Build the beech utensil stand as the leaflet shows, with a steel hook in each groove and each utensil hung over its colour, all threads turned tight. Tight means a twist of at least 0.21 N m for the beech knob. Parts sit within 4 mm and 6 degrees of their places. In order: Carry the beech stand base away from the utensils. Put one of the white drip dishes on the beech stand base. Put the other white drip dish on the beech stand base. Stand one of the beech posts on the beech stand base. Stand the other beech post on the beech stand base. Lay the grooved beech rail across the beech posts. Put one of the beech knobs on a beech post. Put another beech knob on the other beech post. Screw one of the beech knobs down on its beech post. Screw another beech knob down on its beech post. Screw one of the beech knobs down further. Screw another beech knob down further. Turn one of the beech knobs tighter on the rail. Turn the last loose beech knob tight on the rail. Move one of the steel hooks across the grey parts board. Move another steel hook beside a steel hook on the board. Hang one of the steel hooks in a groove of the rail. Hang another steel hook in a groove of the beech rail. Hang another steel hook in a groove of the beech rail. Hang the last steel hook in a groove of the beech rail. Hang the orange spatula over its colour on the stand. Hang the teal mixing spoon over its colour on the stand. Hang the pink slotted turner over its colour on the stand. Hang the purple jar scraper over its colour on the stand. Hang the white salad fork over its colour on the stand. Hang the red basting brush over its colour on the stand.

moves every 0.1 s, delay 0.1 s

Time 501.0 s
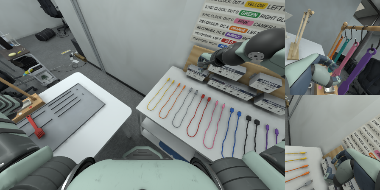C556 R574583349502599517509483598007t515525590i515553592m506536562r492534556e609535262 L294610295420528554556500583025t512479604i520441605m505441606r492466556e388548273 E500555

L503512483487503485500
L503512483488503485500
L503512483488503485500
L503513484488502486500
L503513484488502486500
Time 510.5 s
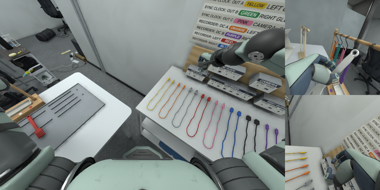C556 R574583349501599517509483598007t515525590i515553592m506536562r492534556e609535262 L309588306428543554560500580011t512472604i519449605m505448605r491464547e406527277 E500555

L490505507
hold
Lt502482494i499509497m500508497
hold
hold
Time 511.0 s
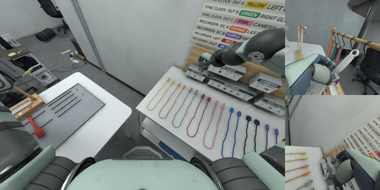C556 R574583349501599517509483598007t515525590i515553592m506536562r492534556e609535262 L307590308428542555560500580011t512472604i520448605m505448605r491464547e404530278 E500555

L496501503499497500500t502483494
L493503505498494499500t502485495i499508498m499508497
L491505507497492498500t501487496i499507498m499507497
L491505507497493498500t501488496m500506497
L493505505t501490497i499506498
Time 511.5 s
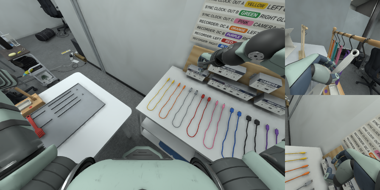C556 R574583349502599517509483598007t515525590i515553592m506536562r492534556e609535262 L303592310424546546552502585011t512472604i520448605m505448605r491464547e403537283 E500555

L495504503500498500500t501491497i499505498m500505498
L495503502501499501500m500504498
L495503503502500502500t501491497
L495504504503501504500t502488496i499506498m500505498
L496505503505501506500t502483494i499508498m499508497
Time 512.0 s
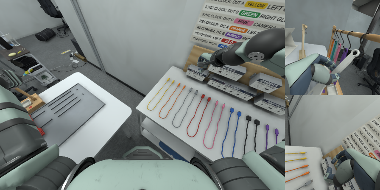C556 R574583349501599517509483598007t515525590i515553592m506536562r492534556e609536262 L300595313422543546551501586012t512473604i519448605m506448605r491464547e401543285 E500555

L496505503505500507500t503480493i499509497m499509496
L496505503505500507500i499510497m499510496
L496505503505500507500
L495504503505500507500t502483494i499509497m500509496
L495505504505500507500t502485495m500508497
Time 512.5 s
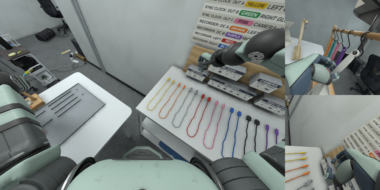C556 R574583349502599517509483598007t515525590i515553592m506536562r492534556e609535262 L297597315418529549551499586011t512472604i520449605m505448605r491464547e400551288 E500555

L496504504506500507500t502487496i499507498m500507498
L496504504506500507500t502488496i499506498m499506497
L495504504506501507500t502490497i499505499m499505498
L495504504505501507500t501492498i499504499
L496503504505500508500m500504499
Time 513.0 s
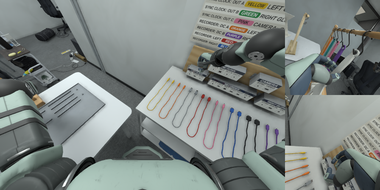C556 R574583349502599517509483598007t515525590i515553592m506536562r492534556e609535262 L294600318415513551551497586012t513472604i520448606m505448605r491464547e398561289 E500555

L496503504506500508500t501493498
L496504504506500507500t501493498i499504499m500503499r500500501
L496503503505500506500t501495499i499503499r500501502
L497502503504500505500m499502499
L499501501502500503500t500496499i500502499r500501502
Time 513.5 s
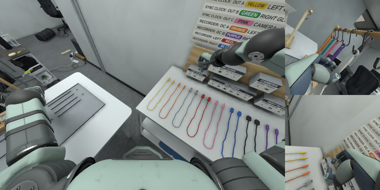C556 R574583349502599517509483598007t515525590i515553592m506536562r492534556e609535262 L291602320414498551551495586012t513473605i520448606m505448605r491464548e397576290 E500555

Lr500501502
Lt501494498m500502499
Lt501492498i499504499m500503499
Lt501493498i499503499
Lt500498500i500501500m500501500
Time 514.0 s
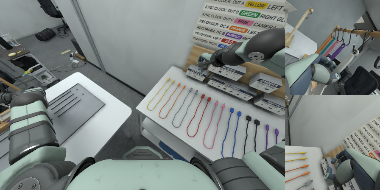C556 R574583349502599517509483598007t515525590i515553592m506536562r492534556e609535262 L291602320414497551551495586012t513473605i520448605m505448605r492465550e397577290 E500555

Lt500501500i501500500m500499500
Lt500501500i500499500
Lt500501500i500499500m500499500
Lt500501500i500498500m500499500
Lt500504500i500497500m500497500
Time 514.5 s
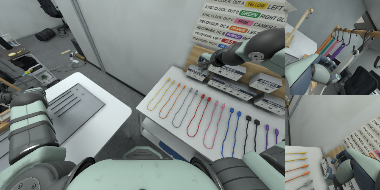C556 R574583349502599517509483598007t515525590i515553592m506536562r492534556e609535262 L291602320414497551551495586016t512475605i520446606m505446606r492465550e397577290 E500555

Lt500506500i500495500m500494500r500500501
Lm500496500r500501503
Lt500503500r500501504
Lr500501504
hold
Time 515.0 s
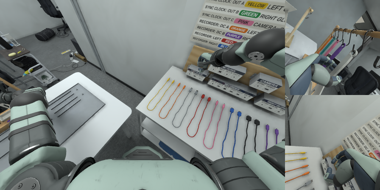C556 R574583349502599517509483598007t515525590i515553592m506536562r492534556e609535262 L291602320414497551551495586026t512480605i520442606m505442606r492466554e397577290 E500555

hold
hold
L502498498
L506499495
L512499492
L520501486499500499500
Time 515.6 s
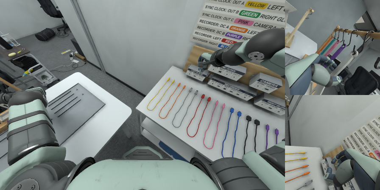C556 R574583349502599517509483598007t515525590i515553592m506536562r492534556e609535262 L293602319414497551552495586026t512480605i520442606m505442606r492467555e398573290 E500555

L526503482498500496500e509466505
L525507484494501492500
L519510487491501488500
L514512489489501485500
L511513491489501484500
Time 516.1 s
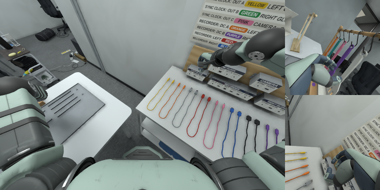C556 R574583349502599517509483598007t515525590i515553592m506536562r492534556e609535262 L304607312417517552553497585026t512480605i520442606m505442606r492467555e401555290 E500555

L511514492489501484500
L511513492489501484500
L510513492489501484500
L510513493489502485500
L510513493489502485500
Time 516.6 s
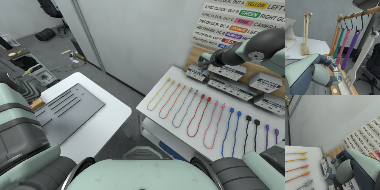C556 R574583349502599517509483598007t515525590i515553592m506536562r492534556e609535262 L310615308428550547554500584026t512480605i520442606m505442606r492467555e401546287 E500555

L510513493490501484500
L510513493489501484500
L510513493489502485500
L510513493489502485500
L510513493489501484500
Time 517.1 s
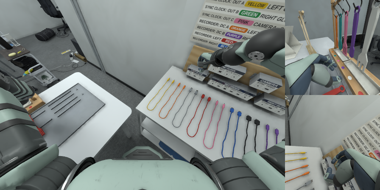C556 R574583349502599517509483598007t515525590i515553592m506536562r492534556e609535262 L316624305447577536557501582026t512480605i520442606m505442606r492467555e400543284 E500555

L510513493489501484500
L509514493489501485500
L509514494490501485500
L510514494490502485500
L510514494489502485500
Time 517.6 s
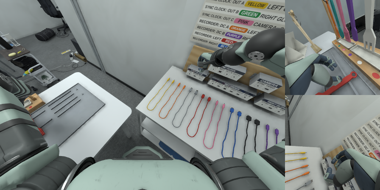C556 R574583349502599517509483598007t515525590i515553592m506536562r492534556e609535262 L322632301472594520559501581026t512480605i520442606m505442606r492467555e399546285 E500555

L509514493489502485500
L508512494491501487500
L506509496493501490500
L504505498496500494500
L502501498499500498500
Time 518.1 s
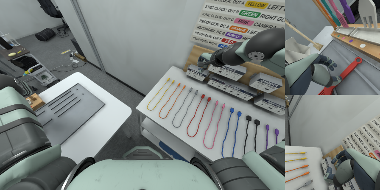C556 R574583349502599517509483598007t515525590i515553592m506536562r492534556e609535262 L326638298493600505561501579026t512480605i520442606m505442606r492467555e399553288 E500555

hold
hold
L501504499
L500511499
L500519498499499501500
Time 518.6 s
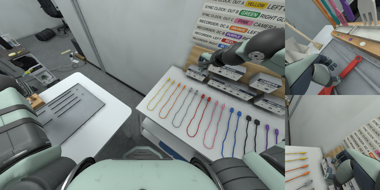C556 R574583349501599517509483598007t515525590i515553592m506536562r492534556e609535262 L326641298493600505561500579026t512480605i520442606m505442606r492467555e398554288 E500555

L500524497
L501521498
L500513499
L501505500
L501501499
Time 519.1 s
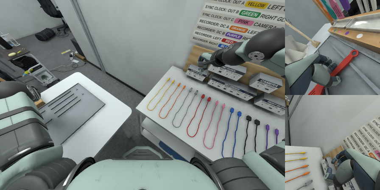C556 R574583349502599517509483598007t515525590i515553592m506536562r492534556e609535262 L326650298492600504560502580026t512480605i520442606m505442606r492467555e397561289 E500555

hold
hold
Lt500495500i500504500m500504500
Lt500493500i500506500m500506500
Li500506500
Lt500498500i500502500m500501500
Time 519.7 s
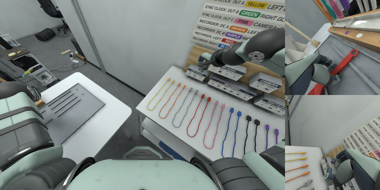C556 R574583349502599517509483598007t515525590i515553592m506536562r492534556e609535262 L326650298492600504560501580016t512475605i520446606m505447606r492467555e397562289 E500555

Lt501489497i499506498m500505498
Lt502479492i498510496m500510495r500500498
Lt503474489i498514495m500513494
Lr500500497
Lm499512494
